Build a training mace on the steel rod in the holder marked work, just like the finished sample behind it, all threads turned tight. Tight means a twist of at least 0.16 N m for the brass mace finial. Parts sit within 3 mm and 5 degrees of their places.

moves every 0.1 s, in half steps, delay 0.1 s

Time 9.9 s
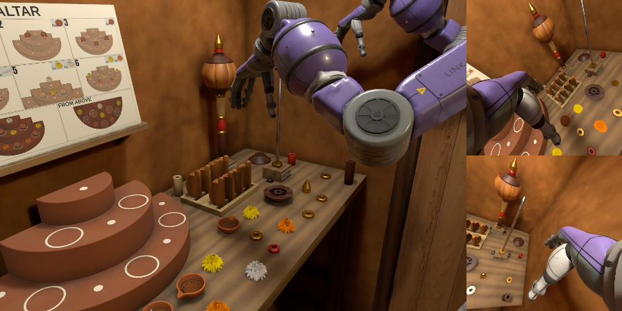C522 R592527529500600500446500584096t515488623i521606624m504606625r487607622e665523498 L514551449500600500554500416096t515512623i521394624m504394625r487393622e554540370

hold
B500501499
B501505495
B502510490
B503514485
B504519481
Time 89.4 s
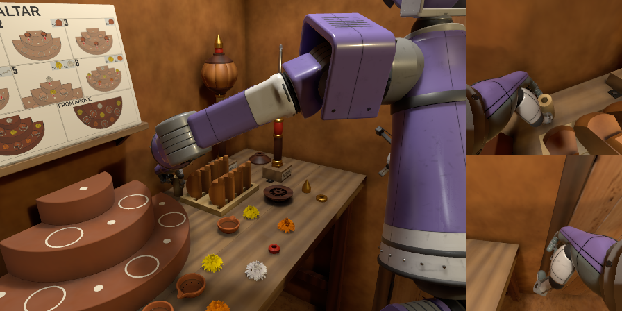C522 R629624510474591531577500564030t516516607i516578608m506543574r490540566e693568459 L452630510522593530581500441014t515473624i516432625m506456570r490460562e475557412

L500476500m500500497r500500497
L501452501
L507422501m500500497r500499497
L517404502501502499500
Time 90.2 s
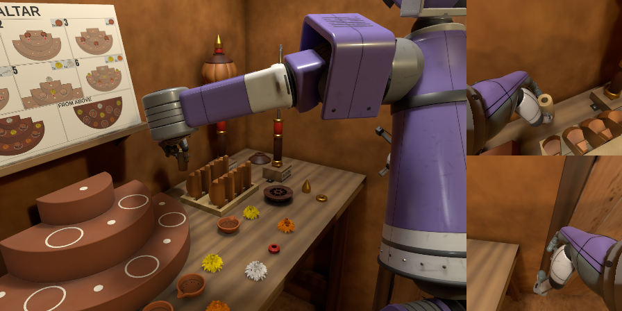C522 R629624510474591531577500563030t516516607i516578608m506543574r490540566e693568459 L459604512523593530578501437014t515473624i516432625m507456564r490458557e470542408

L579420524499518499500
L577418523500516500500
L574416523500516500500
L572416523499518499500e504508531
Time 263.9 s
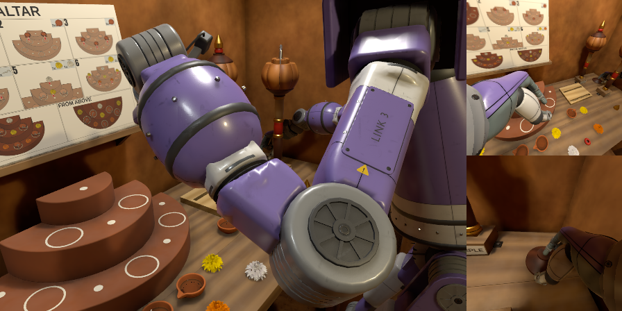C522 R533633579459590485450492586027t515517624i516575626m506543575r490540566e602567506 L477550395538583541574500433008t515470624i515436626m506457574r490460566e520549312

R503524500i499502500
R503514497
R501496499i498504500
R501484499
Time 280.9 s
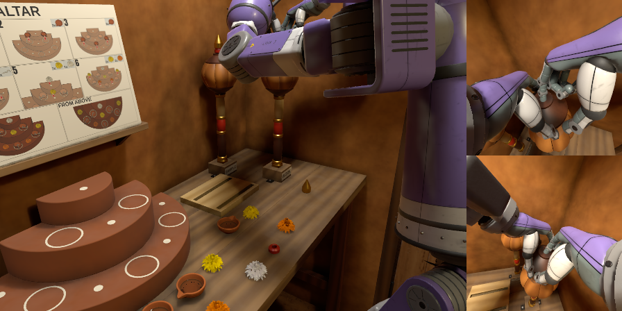C522 R544517537460591492461491591029t515517624i515578626m506543575r490540566e634519505 L540524544539592506506504400091t515505624i524398625m506401625r490460563e507522456

hold
Ri500497500 Lr500500497
hold
R500500500499500499500 Lm500504500r500499497
R499498501490500496500i500497500
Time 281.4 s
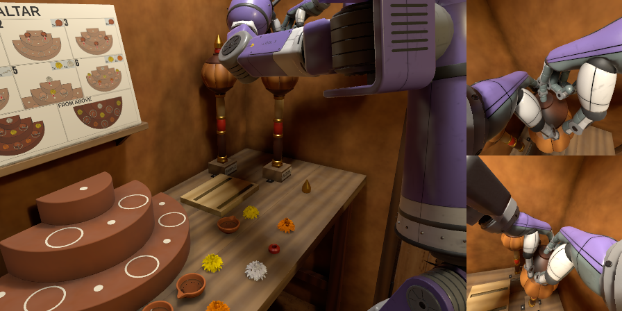C522 R544517537460591492460491591028t515517624i515578625m506543575r490540566e634519505 L540524544539592506506504400091t515506624i524398626m506402626r490460559e507522456

R499494504480500492500
R497492506471500487500i500496500 Lr500499499
R496490507467500486500
R496488507467500486500
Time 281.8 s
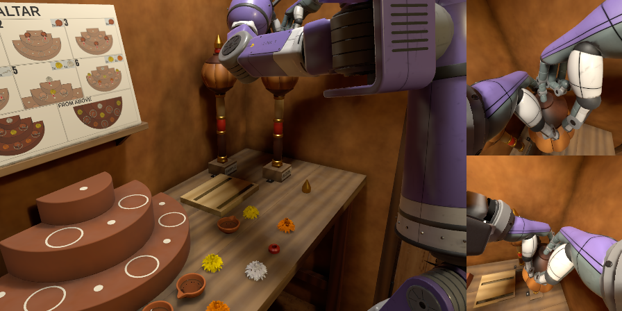C522 R544515537467591474461512591028t515517624i514577626m506543575r490540566e628512505 L540524544539592505506503400091t515506624i523398626m506402626r490458557e507522456

R497488506467500486500i501497500e460444490 Lr500499499
R496484504474500487500e467438488
R499482504478500491500
R499486501489500495500
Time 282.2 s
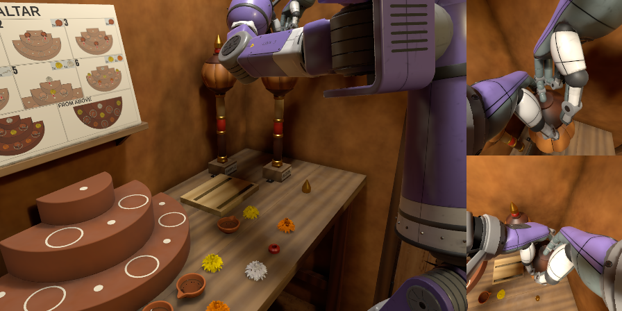C522 R544513537475587457462532587028t515517624i515577626m506543575r490540566e621503503 L540524544539592506506504400091t515506624i523398626m506402625r490457556e507522456

hold
Ri500500499
R501502501500500500500i500502500
hold
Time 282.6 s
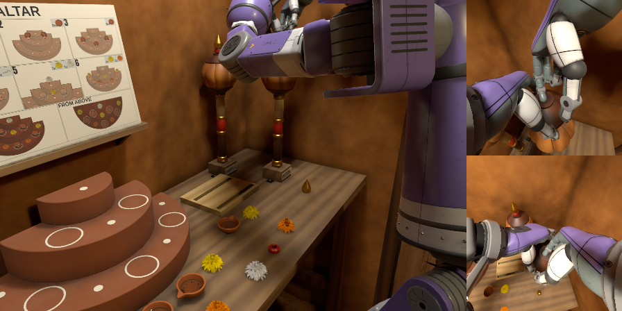C522 R544511537476586454463536586027t515517624i516574625m506543575r490540566e618499502 L540524544539592506506504400091t515505624i523398626m506402625r490457556e507522456

R503498503
R517486508499500501500 L500502500496500499500
R536476512 L500506500492500500500
R554494498500494503500e557510515 L501510501
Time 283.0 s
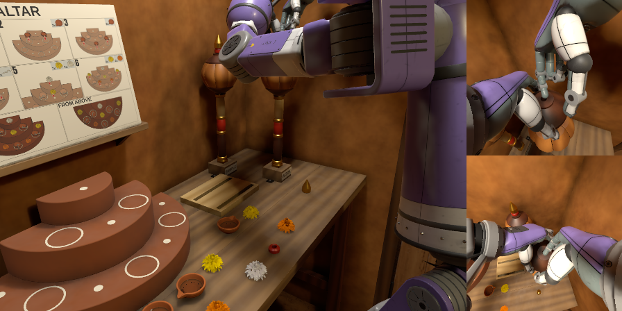C522 R546510538476585453462536585028t515517624i515577626m506543575r490540566e619499502 L540525544539592504506502400091t515505624i523398626m506402625r490457556e507522457

R562526478502488504500e586540523 L501512501497500500500
R558560458503484506500e595570521 L500514500
R546580445506480505500 L500512500
R540586439507478504500 L499512499
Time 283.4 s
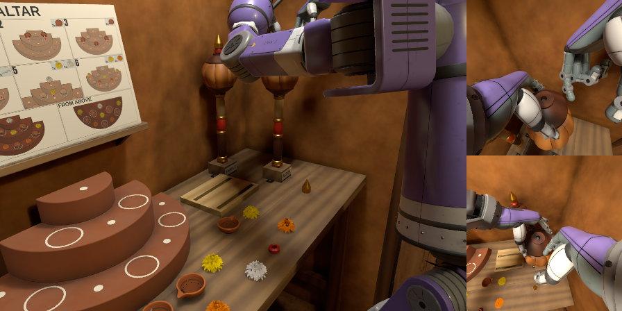C522 R559519531478586454452532582028t515517624i515577626m506543575r490540566e639511506 L541527544539592502506499400091t515505624i523398626m506402625r490457556e508523457

R539590438507478504500 L499512499
R540590439507478507500 L500512500
R542590438507478507500 L501512501
R542590438506480505500 L500512500
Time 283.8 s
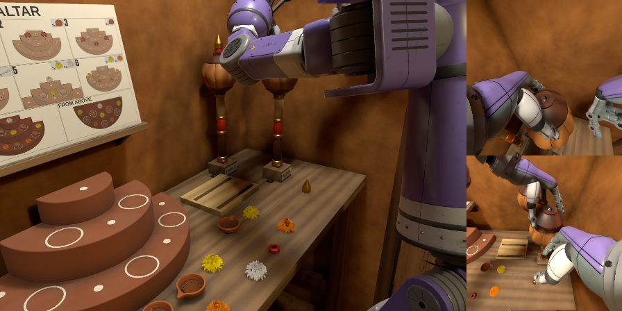C522 R567535520481588456441525577028t515517624i515577626m506543575r490540566e651523504 L540530544539592502506499400091t515505624i523398626m506402625r490457556e508524456

R540588439506480505500 L500510500
R539588441504478507500 L499508501
R539586441506478508500
R542588441506480508500
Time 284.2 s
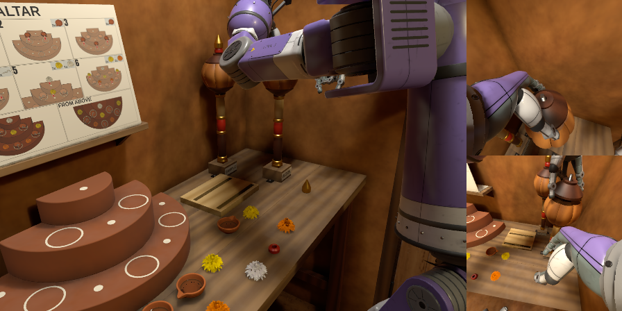C522 R575554507483589458429518568028t515517624i515577626m506543575r490540566e666537497 L540532544539592502506500400091t515505624i523398626m506402625r490457556e508525456

R542588441506480508500 Li499507502
R542588441504480507500
R540588439504480507500
R542588441504480507500
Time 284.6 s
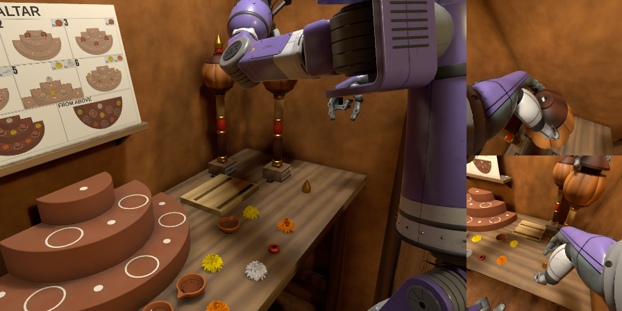C522 R585575493484590460418510556028t515517624i515577626m506543575r490540566e684545483 L540532544539592502506500400091t515505624i523398626m506402625r490457556e508525456

R542588441505478510500
R541586442505480510500
R539584444503480508500
R532568454502484507500
